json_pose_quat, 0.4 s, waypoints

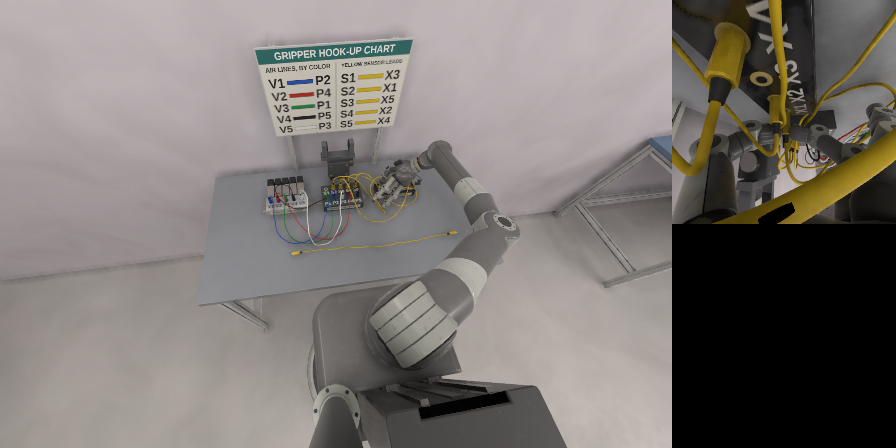R 697 -162 906, 20 66 -73, -95 32 3, 7, tips 0 -15 157, 30 111 167, 0 15 159, -30 111 167. Base. Camera 8 146 1763, 51 -8 -86, -15 -99 0
{"arm": {"position": [0.697, -0.162, 0.906], "rotation": [0.290, -0.538, 0.759, 0.227], "gripper": 0.007, "thumb": [0.000, -0.015, 0.157], "index": [0.030, 0.111, 0.167], "middle": [0.000, 0.015, 0.159], "ring": [-0.030, 0.111, 0.167]}, "base": [0.000, 0.000, 0.000]}

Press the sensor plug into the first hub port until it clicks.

{"arm": {"position": [0.695, -0.162, 0.910], "rotation": [0.289, -0.537, 0.759, 0.230], "gripper": 0.000, "thumb": [0.000, 0.001, 0.147], "index": [0.030, 0.098, 0.174], "middle": [0.000, -0.010, 0.142], "ring": [-0.030, 0.098, 0.175]}}
